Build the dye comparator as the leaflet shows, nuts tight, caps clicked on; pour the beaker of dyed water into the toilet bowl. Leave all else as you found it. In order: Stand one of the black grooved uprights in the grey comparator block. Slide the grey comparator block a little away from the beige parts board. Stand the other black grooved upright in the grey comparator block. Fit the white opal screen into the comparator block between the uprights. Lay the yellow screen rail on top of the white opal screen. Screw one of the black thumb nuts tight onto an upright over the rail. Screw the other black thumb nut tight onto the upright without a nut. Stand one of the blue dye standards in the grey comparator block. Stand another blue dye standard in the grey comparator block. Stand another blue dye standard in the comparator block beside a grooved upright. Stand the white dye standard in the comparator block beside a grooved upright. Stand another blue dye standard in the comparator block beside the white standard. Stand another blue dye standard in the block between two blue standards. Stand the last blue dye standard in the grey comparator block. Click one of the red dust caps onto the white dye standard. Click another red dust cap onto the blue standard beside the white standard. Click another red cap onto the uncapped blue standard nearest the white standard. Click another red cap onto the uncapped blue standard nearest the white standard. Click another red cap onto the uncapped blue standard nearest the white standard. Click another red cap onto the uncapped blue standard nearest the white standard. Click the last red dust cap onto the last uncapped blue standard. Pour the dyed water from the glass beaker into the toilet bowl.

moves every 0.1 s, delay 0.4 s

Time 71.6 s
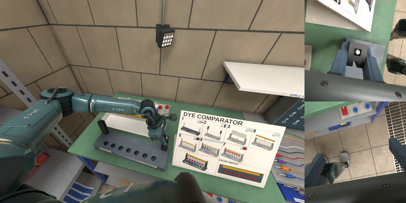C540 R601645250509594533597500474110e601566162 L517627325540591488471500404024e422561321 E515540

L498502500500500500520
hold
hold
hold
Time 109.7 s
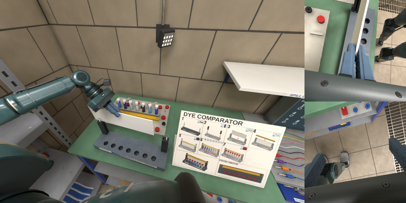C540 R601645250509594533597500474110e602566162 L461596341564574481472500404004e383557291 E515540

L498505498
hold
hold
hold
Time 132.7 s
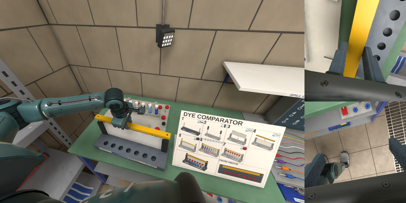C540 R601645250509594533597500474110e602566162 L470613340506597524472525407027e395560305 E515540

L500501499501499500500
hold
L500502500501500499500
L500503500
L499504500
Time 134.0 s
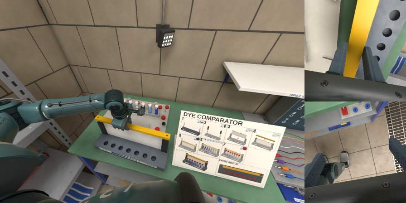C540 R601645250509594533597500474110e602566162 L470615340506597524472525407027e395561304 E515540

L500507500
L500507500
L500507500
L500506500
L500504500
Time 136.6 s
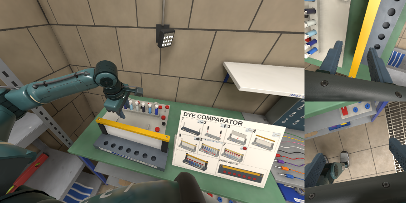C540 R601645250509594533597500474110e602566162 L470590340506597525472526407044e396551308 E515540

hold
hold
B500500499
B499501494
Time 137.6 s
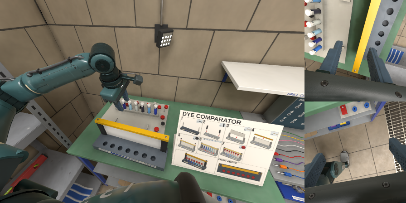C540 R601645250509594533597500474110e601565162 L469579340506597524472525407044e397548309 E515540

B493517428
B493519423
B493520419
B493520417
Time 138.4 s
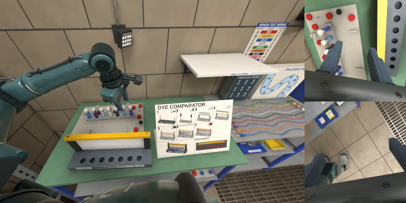C540 R601645250509594533597500474110e602565162 L469579340506597524472524407044e397548309 E515540

B494516433
B495514440
B495512450
B496510460
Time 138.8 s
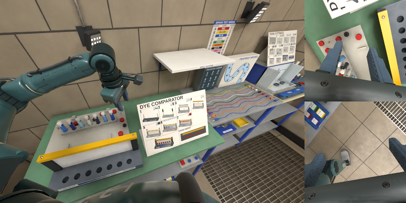C540 R601645250509594533597500474110e602565162 L470579340506597524472524407044e397548309 E515540

B497507470
B498504481
hold
hold
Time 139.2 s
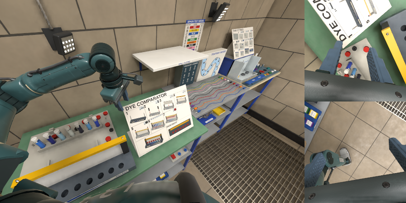C540 R601645250509594533597500474110e602565162 L469579340506597524472524407044e397548309 E515540

hold
hold
hold
L486511509499490500500
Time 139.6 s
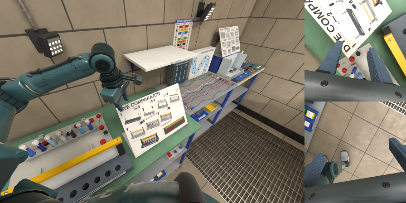C540 R601645250509594533597500474110e602566162 L469579340506597524472525407044e397548309 E515540

L471523518498480500500
L461530523497474500500
L459531524497472500500
L459530523498471500500
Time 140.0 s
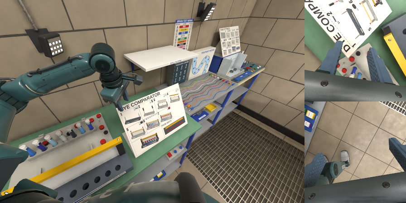C540 R601645250509594533597500474110e602566162 L470579340506597524472525407044e397548309 E515540

L457530521498471500500
L456530520498471499500
L456530519498471499500
L455529517498471499500
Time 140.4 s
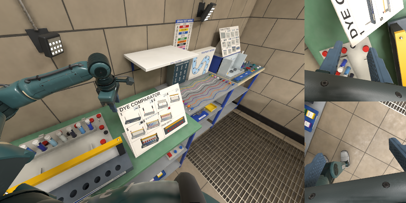C540 R601645250509594533597500474110e602566162 L456590348498598521504521402044e391550304 E515540

L455528514498471499500
L453527512498470498500
L453526510498470498500
L451525507499470498500e494499492
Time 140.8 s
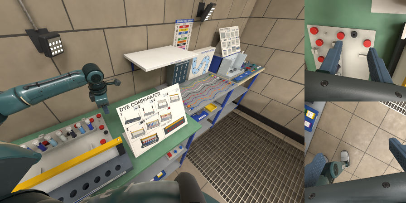C540 R601645250509594533597500474110e602566162 L437602357492599515545517412044e387553298 E515540

L451524504499470498500e494498492
L449521500499470497500
L449519495499471497500
L448517491500472498500
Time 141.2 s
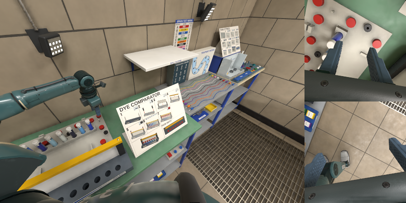C540 R601645250509594533597500474110e602565162 L418614362490599507578513438044e384554295 E515540

L448516489500473498500
L449515488501473497500
L450516488501472497500
L454522489501470498500
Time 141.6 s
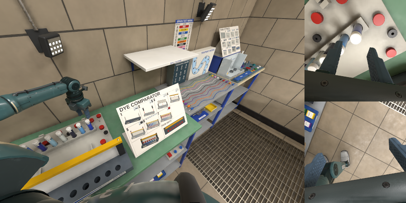C540 R601645250509594533597500474110e602566162 L397623362492600501597508476044e382554291 E515540

L460529491501470498500
L474536494501472498500
L485537497501476498500
L495524499501486499500
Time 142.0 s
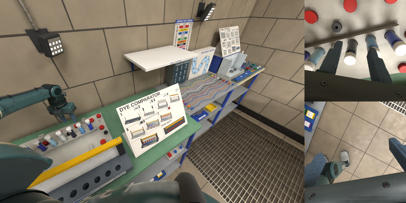C540 R601645250509594533597500474110e602566162 L375630357496600499599504516044e379553286 E515540

hold
L500500500
hold
L501502500
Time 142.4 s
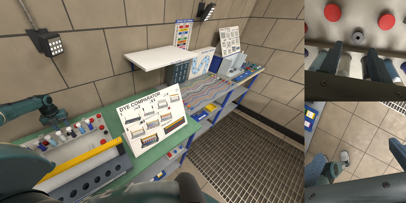C540 R601645250509594533597500474110e602566162 L363643354500600499584500554044e381559288 E515540

L504511502
L506521503
L505523503500500501500
L502520502
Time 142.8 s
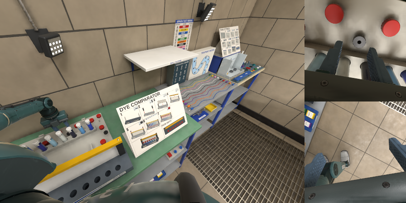C540 R601645250509594533597500474110e602566162 L363645354500600500582500557044e382560289 E515540

L501516501
L501513501
L500508500
hold
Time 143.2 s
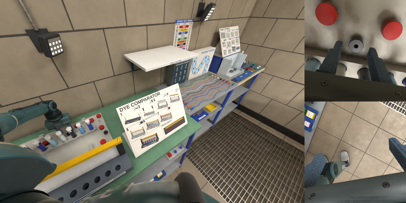C540 R601645250509594533597500474110e602566162 L364651355500600500582500557044e385564291 E515540

L500503500500500500460
L500503500499500500460
L499502499499500501460
L498502498499500501467
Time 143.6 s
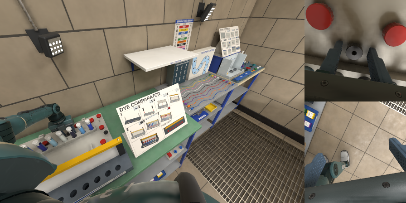C540 R601645250509594533597500474110e601566162 L365657356500600500582500557043e388568293 E515540

hold
hold
hold
hold
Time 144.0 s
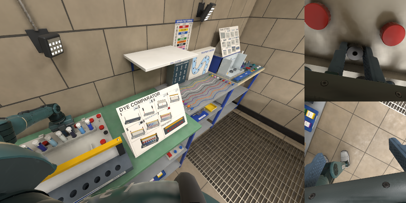C540 R601645250509594533597500474110e601566162 L365657356500600501582500557027e388568293 E515540

L497487498e492487496
L497470498
L499456500
L501451500
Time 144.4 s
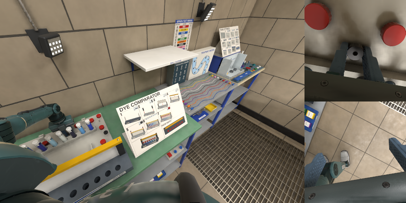C540 R601645250509594533597500474110e601566162 L365657356500600501582500557026e388568293 E515540

L500449500
L500450500
L500450501
L500449501
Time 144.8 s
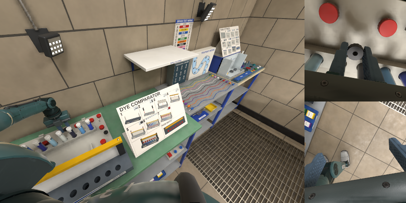C540 R601645250509594533597500474110e602565162 L365644356499600500582501557026e383560290 E515540

L500449502
L500451502
L500458500
L500467498
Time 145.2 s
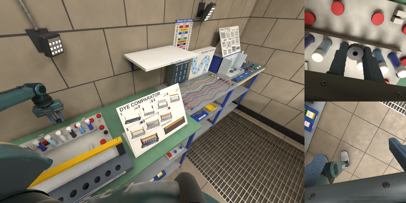C540 R601645250509594533597500474110e602565162 L365623356499600500582501557026e377551284 E515540

L500481498
L500493499
hold
hold
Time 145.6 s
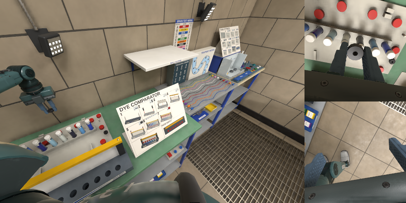C540 R601645250509594533597500474110e602565162 L365604356499600500582501557026e376546282 E515540

B500500501
B502497508
B505492521
B510487537
B513482551
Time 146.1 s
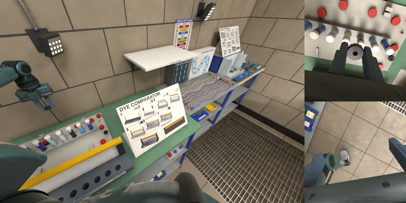C540 R601645250509594533597500474110e602565162 L365601355499600500582501557026e375545281 E515540

B516478561
B519475569
B520474574
B521474576
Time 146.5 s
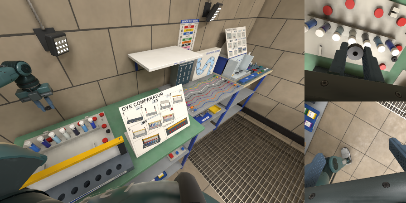C540 R601645250509594533597500474110e604565164 L365601355500600500582501557026e376545280 E515540

B520475573
B518477566
B515481557
B511484546
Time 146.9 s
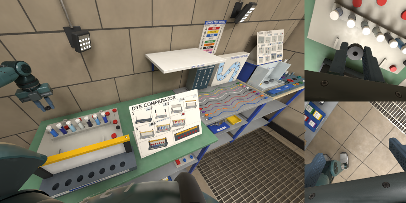C540 R601645250509594533597500474110e602565162 L365601355499600500582500557026e375545281 E515540

B508489532
B504494516
hold
hold
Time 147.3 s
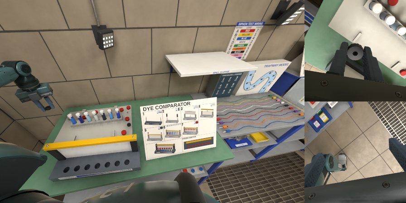C540 R601645250509594533597500474110e601565162 L365601355499600500582500557026e375545281 E515540

hold
hold
hold
L504486492500489500500
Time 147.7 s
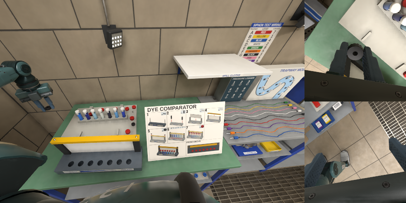C540 R601645250509594533597500474110e602565162 L365601355499600500582501557026e375545281 E515540

L508472484500478500500
L511465477500471500500
L513468475500469500500
L514476474500468500500
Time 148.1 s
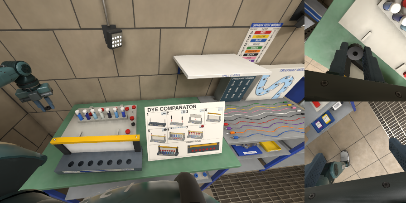C540 R601645250509594533597500474110e602565162 L365601355499600500582501557026e375545281 E515540

L515483472500468500500
L517495470500468499500
L518505469500468499500
L520518467500468499500
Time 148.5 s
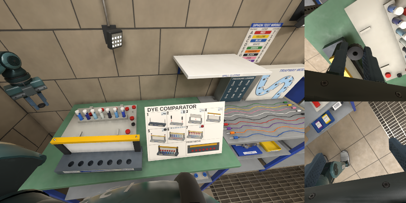C540 R601645250509594533597500474110e602565162 L368590349499600500561500579026e372539273 E515540

L520528467500468500500e499487473
L518536470500468500500e500491479
L515539476500469499500e500495486
L510540483500470499500
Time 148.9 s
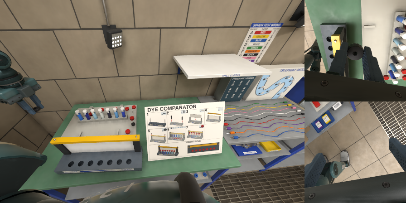C540 R601645250509594533597500474110e602565162 L375585337499600500519500598026e370533261 E515540

L506536491500474500500
L503523496500484500500
L501509499
hold
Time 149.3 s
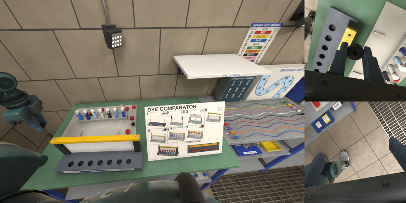C540 R601645250509594533597500474110e602565162 L383599323500600500469500595026e369528251 E515540

hold
hold
hold
L499500501
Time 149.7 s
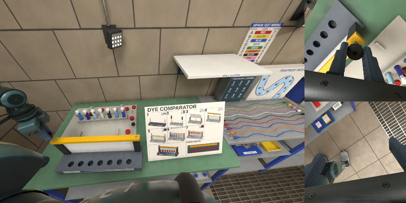C540 R601645250509594533597500474110e602565162 L385609321500600500446500584026e369528252 E515540

hold
hold
hold
L501505501
L502511501
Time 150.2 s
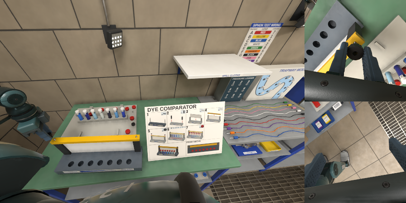C540 R601645250509594533597500474110e602565162 L385609321500600500446500584026e369528252 E515540

L502514501
L502512502
L502509501
L501507501
L500506500
